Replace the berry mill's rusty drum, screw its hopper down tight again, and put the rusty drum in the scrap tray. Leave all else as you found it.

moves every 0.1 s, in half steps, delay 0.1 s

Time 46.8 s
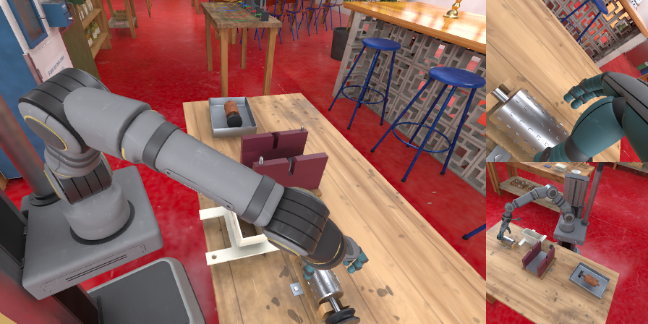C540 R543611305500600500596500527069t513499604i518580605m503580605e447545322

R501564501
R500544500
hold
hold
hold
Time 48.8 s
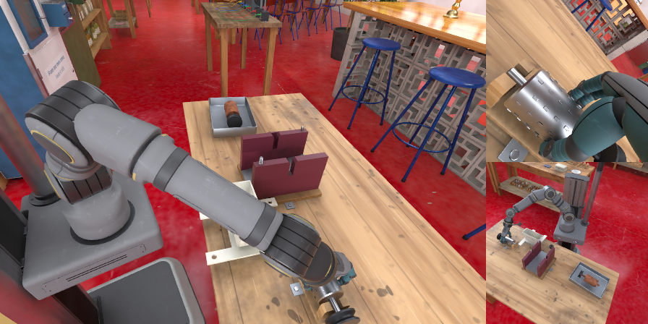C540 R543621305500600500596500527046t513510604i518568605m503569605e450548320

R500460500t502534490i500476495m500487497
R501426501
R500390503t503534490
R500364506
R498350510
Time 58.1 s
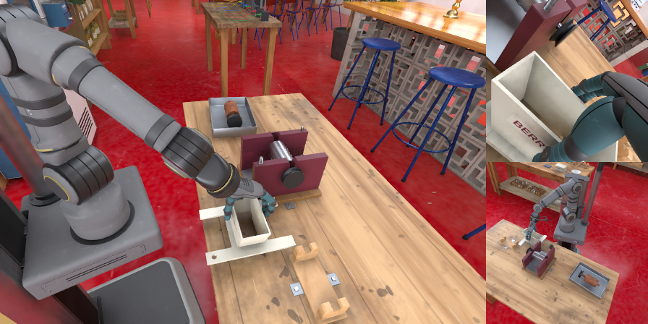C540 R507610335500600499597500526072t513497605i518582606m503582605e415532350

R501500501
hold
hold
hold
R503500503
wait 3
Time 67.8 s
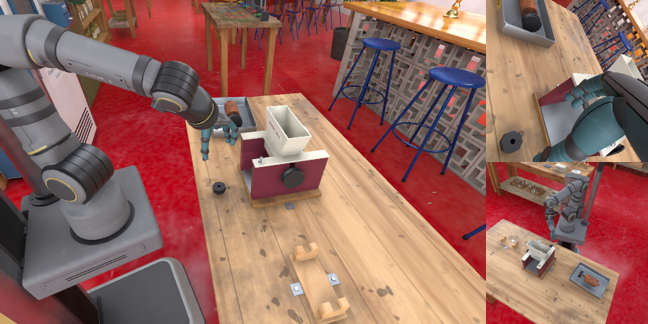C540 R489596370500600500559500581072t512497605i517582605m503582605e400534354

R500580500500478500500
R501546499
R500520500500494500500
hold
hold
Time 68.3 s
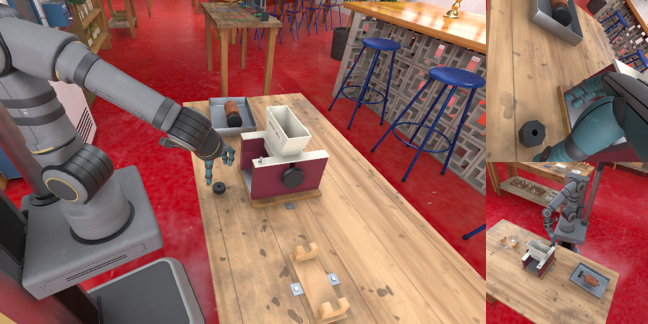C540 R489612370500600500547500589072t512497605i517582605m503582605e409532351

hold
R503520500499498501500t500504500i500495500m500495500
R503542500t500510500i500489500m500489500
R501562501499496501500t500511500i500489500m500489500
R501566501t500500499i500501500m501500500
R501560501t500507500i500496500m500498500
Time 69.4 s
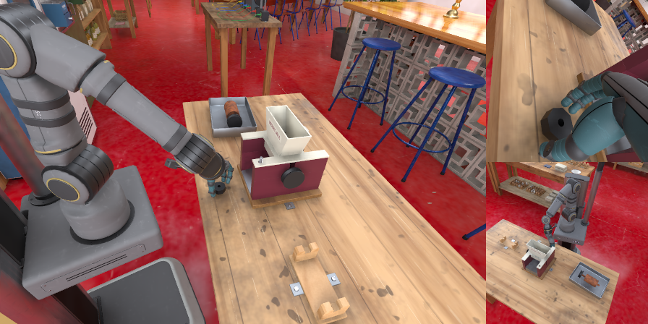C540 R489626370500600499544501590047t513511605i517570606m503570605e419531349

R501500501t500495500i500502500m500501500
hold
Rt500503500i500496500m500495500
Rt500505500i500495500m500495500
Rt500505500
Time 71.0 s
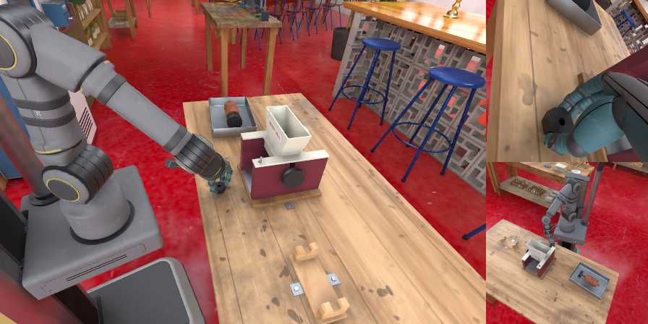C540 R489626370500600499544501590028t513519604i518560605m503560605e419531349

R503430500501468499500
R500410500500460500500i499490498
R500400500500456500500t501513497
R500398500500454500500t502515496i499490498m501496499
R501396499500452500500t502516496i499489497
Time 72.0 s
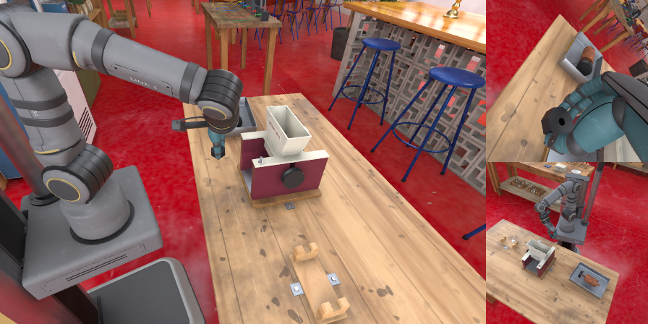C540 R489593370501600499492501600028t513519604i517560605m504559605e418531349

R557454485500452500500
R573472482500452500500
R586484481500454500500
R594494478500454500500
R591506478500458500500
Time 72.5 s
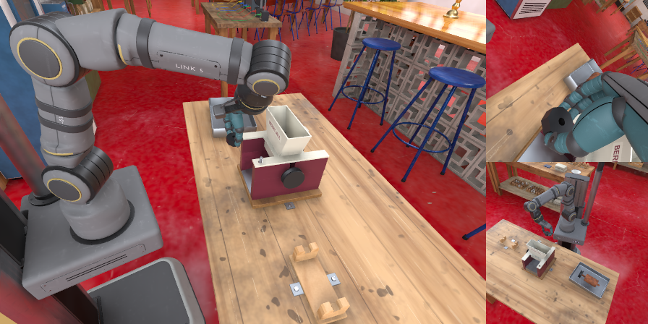C540 R501583367500600499460501591027t513519604i517560605m503559605e436534347

R576522482500464500500
R553526487500476500500
R529520493
hold
R503502500
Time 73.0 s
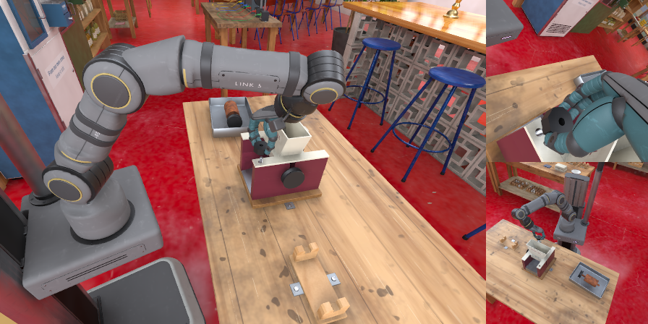C540 R515586363500600500440500580027t513519604i517560605m503559605e455544346

hold
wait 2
R500504500
R499510499
R499516499
R499518499
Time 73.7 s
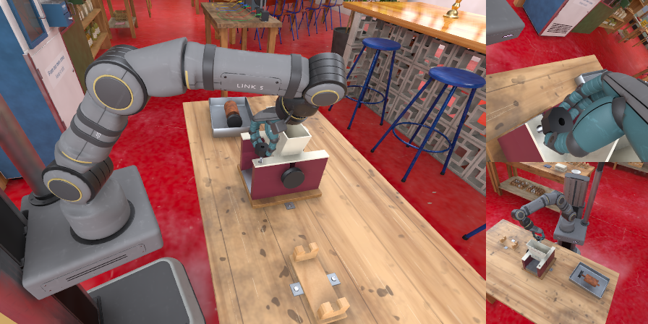C540 R515587363500600499440500580027t513519604i517560605m503559605e455544346

R500518500
R500518500500502500500
R501512499500514500500
R501508499500528500500
R501502499500540500500
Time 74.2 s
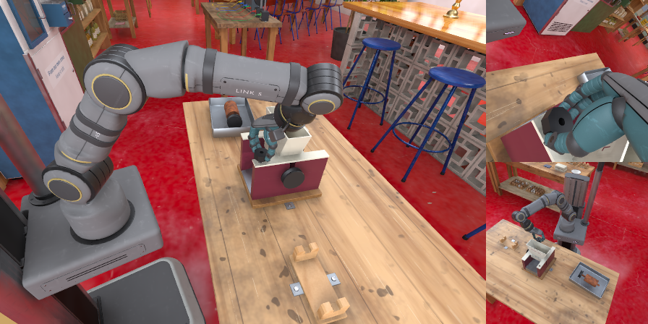C540 R515591363500600499441501581027t513519604i517560605m503559605e455543346

R500500500500544500500
R500500500500546500500
R500500500500544500500
R500498500500532500500m500496499
hold
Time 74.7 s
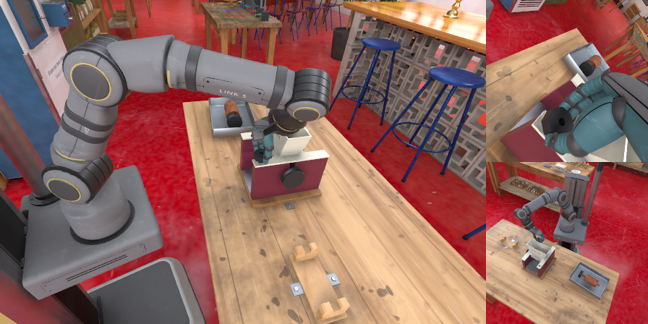C540 R515591363500600499467501594027t512519604i517560605m503559605e449540345

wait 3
Rt501508499i500494499m500498500
Rt499500500i500499500m500499500
Rt500499500i500501500m500501500
R501500499t500499500i500502500m500502500
Rt500498500i500502500m500503500
Rt500498500i500503500m500503500
Rt501493500i500507500m500508500
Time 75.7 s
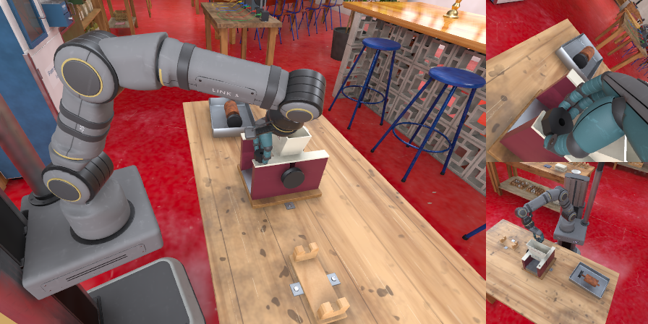C540 R515591363500600499474500597032t512517605i518562605m503561605e447539345

Rm500506500
hold
Rm501502500
hold
hold
R500500506
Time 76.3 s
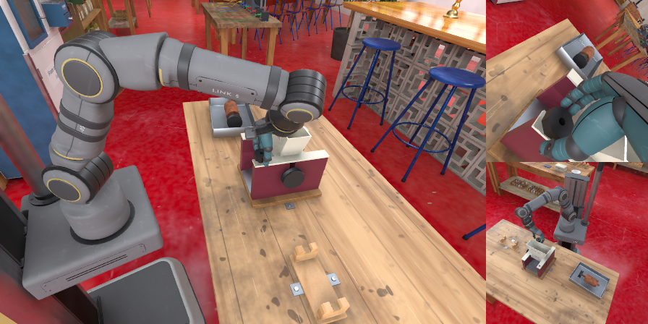C540 R515591363500600499474500597046t513510605i518569605m504568605e447539345

R497500514
R488500519501498499500
R475500520
R467500520
R466500526
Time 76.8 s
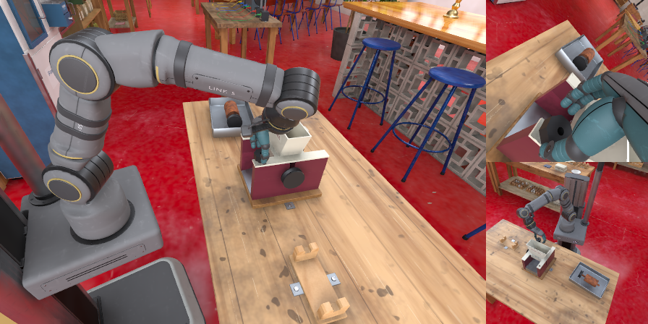C540 R513591366501600500473500596049t511507605i518569605m504569605e446538346

R473500533t502505500
R486500540t501508500
R501500543t500510500
R518500540t497511500
R533500530t494510499
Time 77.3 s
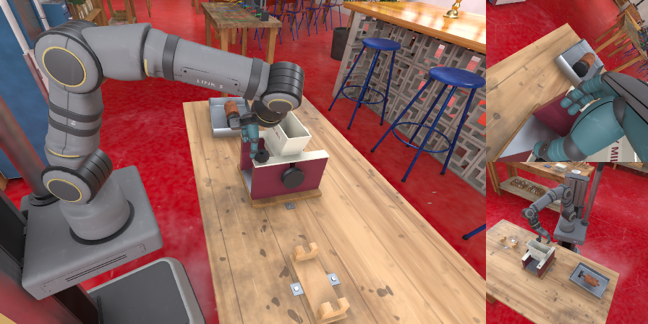C540 R508591372500600500474500596049t519507605i518569605m504569605e441536347

R542502516t491507499
R543502499t490501499
R538502482t492497500
R528502469t494494500
R516502461t496491501
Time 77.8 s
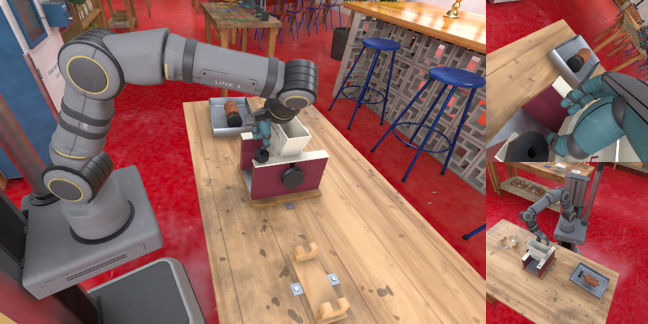C540 R515591374500600500473500596036t510520603i518569605m504569605e447538348

R502502458t499489501
R486502461t502488501
R473502471t504490501
R462500486t507493501
R460500501t509496501
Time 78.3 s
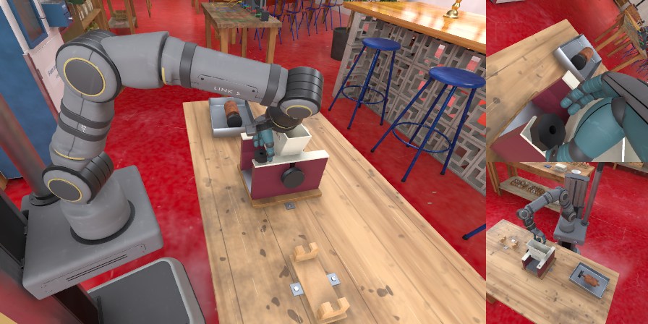C540 R514592367501600500473500596050t505507604i518569605m504569605e447539346

R463500516t510500501
R473500527t509504501
R486500538t506508500
R503500541t503510500
R517500539t500511500
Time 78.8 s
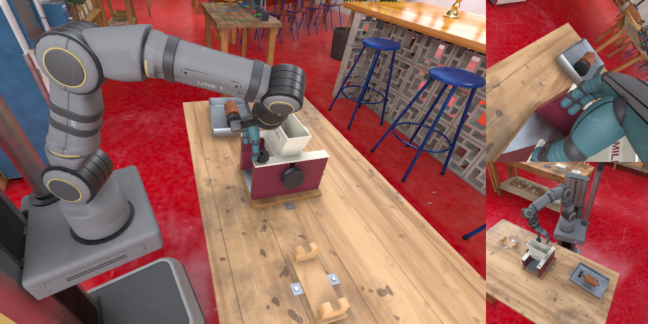C540 R509592370501600500473500596054t518502604i518569605m504569605e441536347

R531500528t496511500
R540500514t494509500
R543502499
R539502483t490499500
R529504470t489494500
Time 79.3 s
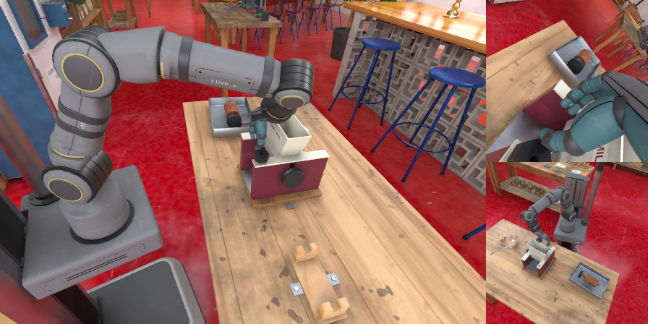C540 R514591375500600500473500596036t520520604i518569605m504569605e446538348

R517504460t490490501
R502504458t493487501
R486502458t498485501
R471500469t502487501
R462500483t506490500
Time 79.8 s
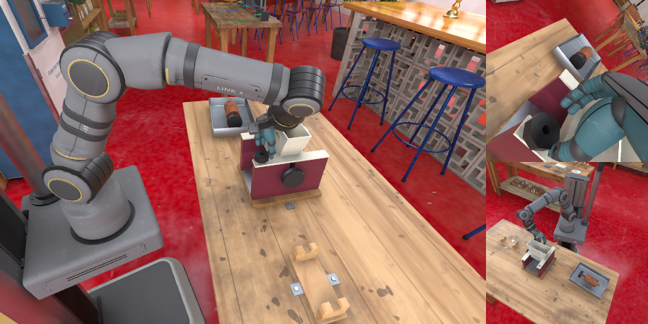C540 R516592368501600500473500596045t504511604i518569605m504569605e448539346

R462500500t508495501
R465500516t509499501
R475500529t509503501
R486500538t508507501
R501500540t505510500
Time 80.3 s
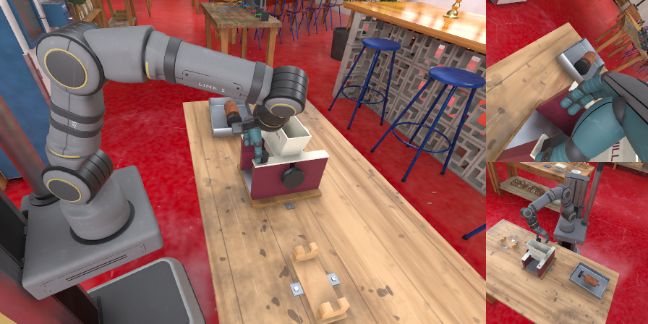C540 R509592369501600500473500596057t513499604i518569605m504569605e442536347

R517500539t502512500
R530500529t498513500
R540500517t495511500
R544502500t490507500
R542502483t488501500
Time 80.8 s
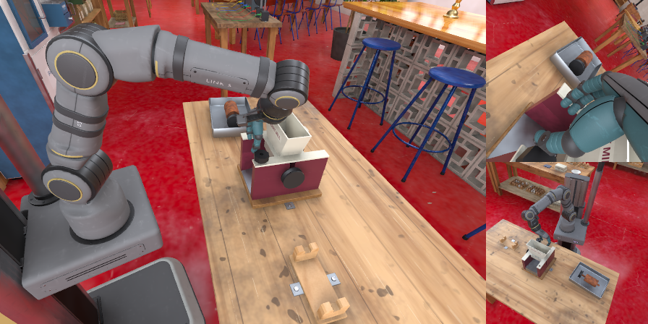C540 R512591375500600500474500596040t523516604i518569605m504569605e444537348

R532504470t489496501
R519504461t490491501
R502504458t494488501
R486502458t498486501
R473500471t502486501
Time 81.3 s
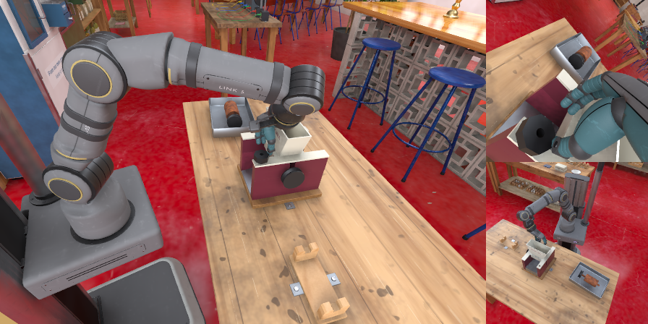C540 R516592369501600500473500596039t505517603i518569605m504569605e449539347

R462500483t507489501
R462500500t509494501
R464500514t510499501
R475500529t510503501
R486500538t508507501
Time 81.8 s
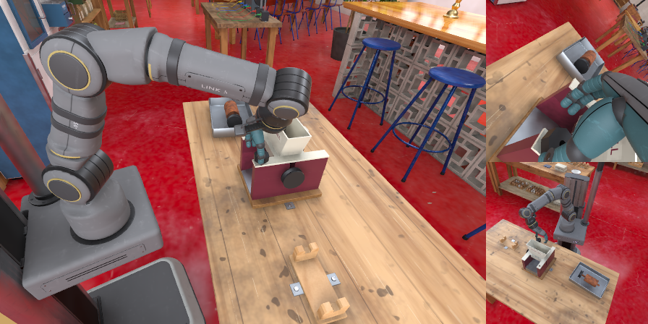C540 R510592367501600500473500596056t510500604i518569605m504569605e443537346

R503500541t505510500
R517500539t501512500
R530500529t497512500
R540500517t495510500
R544502500t490506500
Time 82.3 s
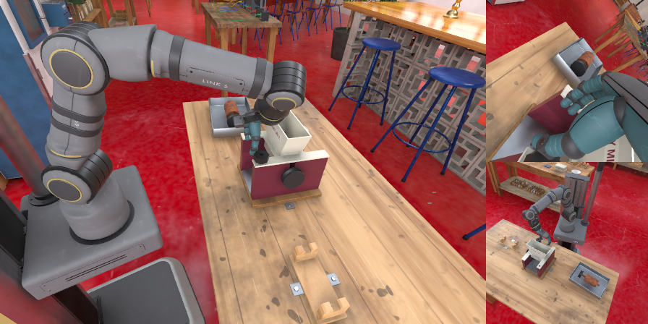C540 R511592374500600500474500596044t523512604i518569605m504569605e443536348

R542502483t491500500
R531504469t489496500
R517504460t491491501
R502502458t493488501
R486502458t498485501
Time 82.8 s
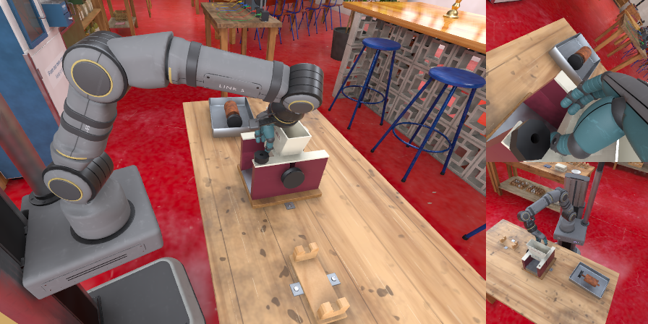C540 R517592371500600500473500596035t508521603i518569605m504569605e449539347

R482500462t502486501
R487500463t507489501
R497500470t509494501
R502500482t506500501
Rt503504500
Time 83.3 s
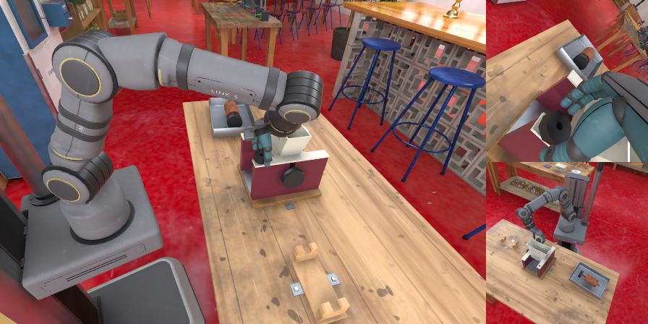C540 R514592364501600500473500596052t511504604i518569605m504569605e447538345

Rt501505500
hold
Rt500502500
R501500499500506500500t500503500i500497500m500497500
R501500499500536500500t500505500i500495500m500495500
R501500499500570500500t500505500
R500498500500596500500t500505500i500495500m500495500
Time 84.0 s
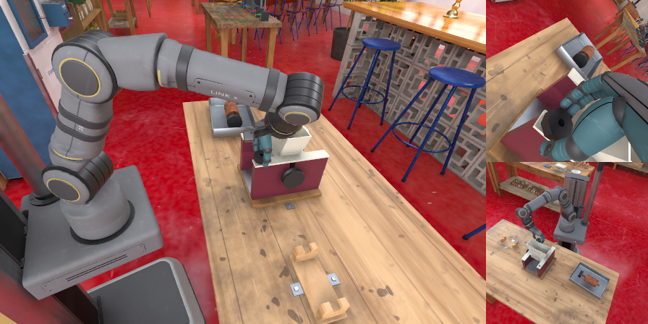C540 R515592363500600500477500597043t513511605i518567605m504566605e446538345

R500498500501602501500t500504500i500495500m500495500
R500500500501576501500t500504500i500494500m500495500
R503502500t500504500i500499500m500495500
R503502500500516500500t500504500m499500500
R501502499499510501500t500501500i500498500m500499500
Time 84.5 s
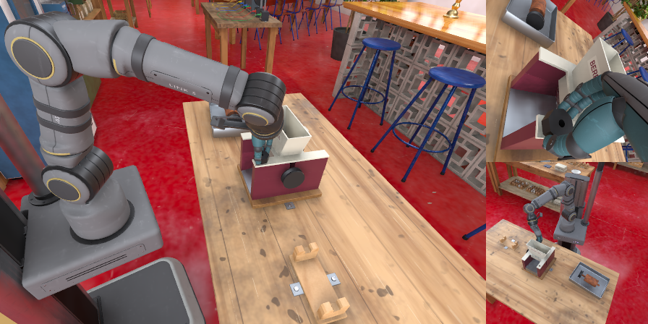C540 R515592363500600500534500594031t513517605i518561606m504560606e432533347

R500502500499540501500t501512497i500490498m500495498
R500502500499578501500t502524493i499482495m500490497
R500500500500610500500t503532488i499477492m500488496
R500500500500624500500t504531488
R500500500500626497500t505532488i499477492m501488496
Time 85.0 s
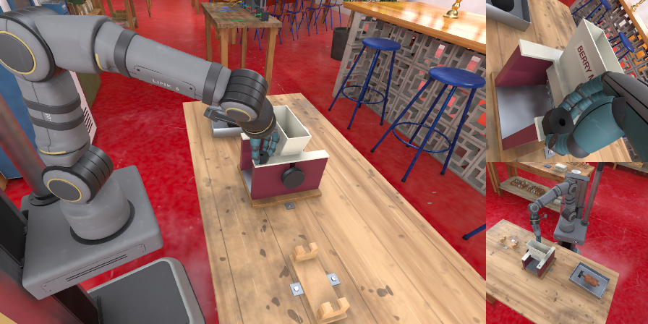C540 R515593363499600500564501577027t512520604i518559605m503558605e424532348

R501498499500626497500
R501498499500616497500e458504534
R503498500500606497500
R503500500499598499500
R501500501500596500500
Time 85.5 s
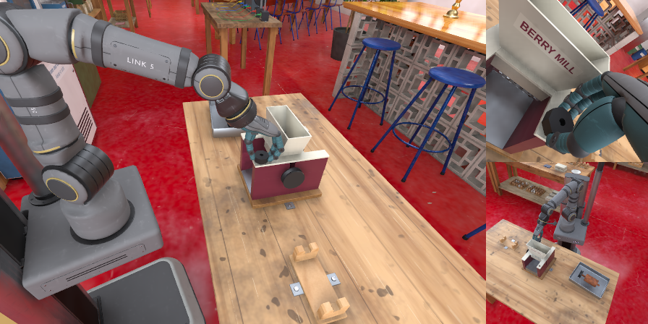C540 R515593363499600501600501504026t511520604i517559605m503558605e412532353

R500500500500594500500
R501500499500596500500
R501500499500596500500
R501498499500592500500t508531487
R500498497500566497500
